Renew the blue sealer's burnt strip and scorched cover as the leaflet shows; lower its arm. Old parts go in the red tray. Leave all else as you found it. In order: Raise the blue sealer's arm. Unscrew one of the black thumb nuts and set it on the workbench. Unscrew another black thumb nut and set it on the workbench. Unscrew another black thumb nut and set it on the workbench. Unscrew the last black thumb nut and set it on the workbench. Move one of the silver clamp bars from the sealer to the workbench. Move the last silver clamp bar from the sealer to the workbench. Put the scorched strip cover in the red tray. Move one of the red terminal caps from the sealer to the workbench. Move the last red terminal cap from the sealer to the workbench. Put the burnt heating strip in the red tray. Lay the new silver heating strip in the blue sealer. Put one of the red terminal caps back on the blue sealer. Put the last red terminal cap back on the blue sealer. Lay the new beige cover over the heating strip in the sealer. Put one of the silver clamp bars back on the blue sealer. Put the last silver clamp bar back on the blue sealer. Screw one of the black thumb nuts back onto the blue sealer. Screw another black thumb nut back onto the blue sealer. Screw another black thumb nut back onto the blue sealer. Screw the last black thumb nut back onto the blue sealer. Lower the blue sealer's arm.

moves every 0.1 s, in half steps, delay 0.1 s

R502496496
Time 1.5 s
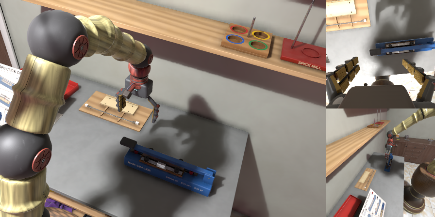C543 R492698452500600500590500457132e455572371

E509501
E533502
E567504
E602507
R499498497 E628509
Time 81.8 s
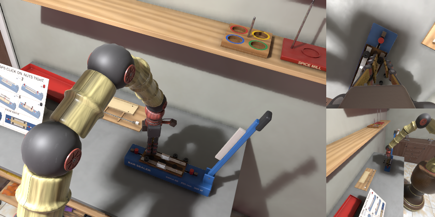C543 R509746450500600500471500596019e477598388

R503496497500438500500
R503496497500474500500
hold
hold
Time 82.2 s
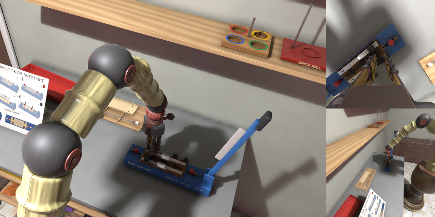C543 R509746450500600500446500584027e477598388

hold
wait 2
R500498498500550500500
R500496498500600500500
R500496498500628500500
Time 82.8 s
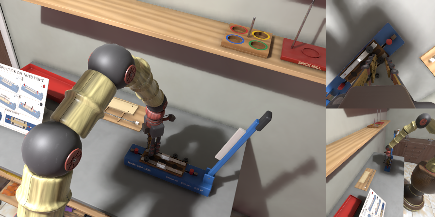C543 R509746450500600500464500593027e477598388

R501496498500628500500
R501498496500628500500
R501498498500628500500
R500496498500630500500
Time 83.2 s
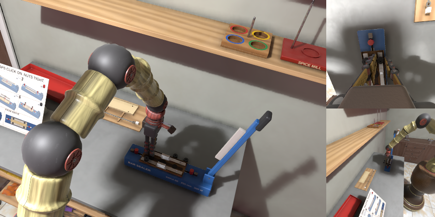C543 R509746449500600500550500587027e477598388

R500496498500630500500
R499496496500628500500
R501498498500628500500
R501496498500628500500
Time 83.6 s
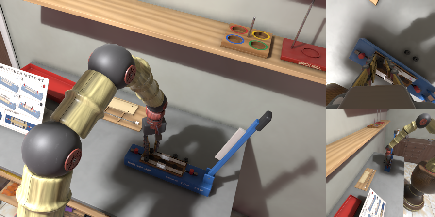C543 R509746449500600500600500505027e477598387

R501496498500630500500
R500496498500630500500
R500498498500628500500
R500498498500628500500
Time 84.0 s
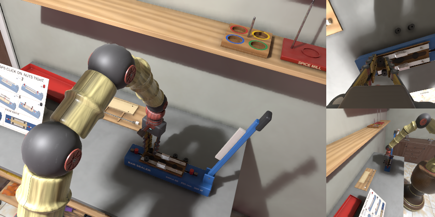C543 R509746450500600500574500433027e477598387

R501496498500628500500
R501496498500630500500
R501496498500628500500
R500496498500628500500
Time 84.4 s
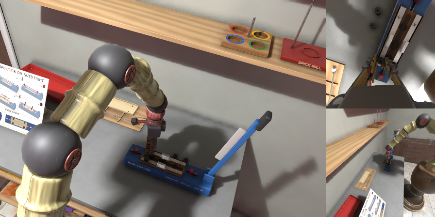C543 R509746450500600500483500401027e477598387

R500496498500628500500
R500496498500630500500
R499498496500628500482
R499498496500616500500
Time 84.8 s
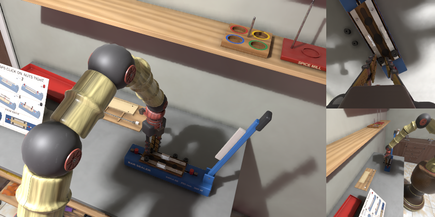C543 R509746450500600500419500442027e477598387

R500498498500600500500
R501496498500562500500
R501496498
hold
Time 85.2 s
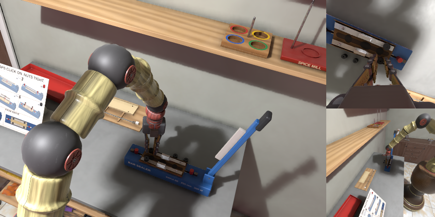C543 R509746449499600500400499496020e477598388

hold
hold
hold
R501496498501450498500
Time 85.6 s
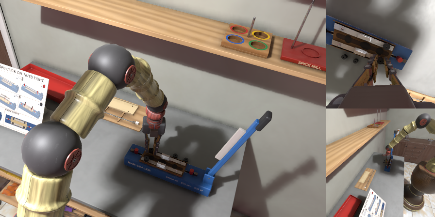C543 R509746449499600500400499496019e477598388

R501496498501402498500
R501496498502374500500
R501496498500372500500
R501496498500370500500
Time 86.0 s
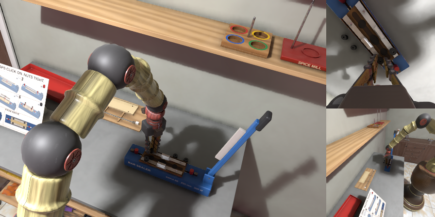C543 R509746449500600500423500437019e477598387

R502496500500370500500
R502496500500372500500
R501496498500372500500
R501496498500370500500
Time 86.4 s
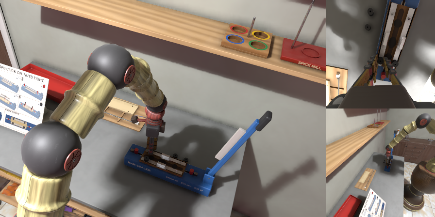C543 R509746449500600500501500400019e477598388

R501496498500370500500
R501496498500372500500
R501496498500372500500
R501496498500370500500
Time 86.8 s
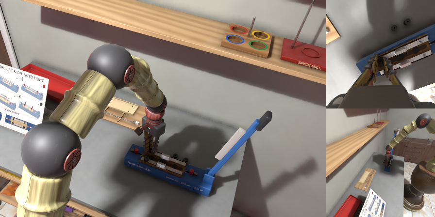C543 R509746449500600500585500447019e477598387

R501496498500370500500
R501496498500372500500
R501496498500372500500
R501496498500370500500
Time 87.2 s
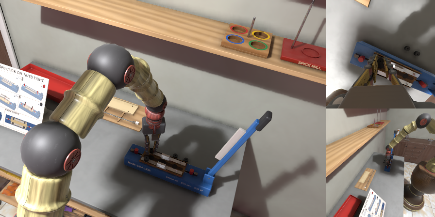C543 R509746450500600500595499533019e477598387

R501496498500370500500
R501496498500372500500
R501496498500372500500
R501496498500370500500
